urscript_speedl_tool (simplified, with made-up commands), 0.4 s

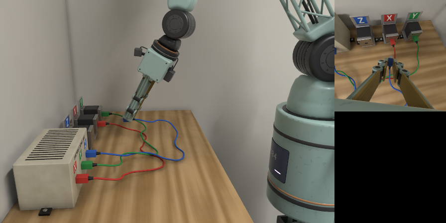R -123 312 976, -47 87 13, 24 -2 97, 17. Base. Camera 413, 0 30 95, 100 0 0

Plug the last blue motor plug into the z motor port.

speedl(in_tool([0.023, -0.169, 0.048, 0.35, 0.13, -0.56]), a=5)
rq_move(255)
set_base([0.000, 0.000, 0.000])
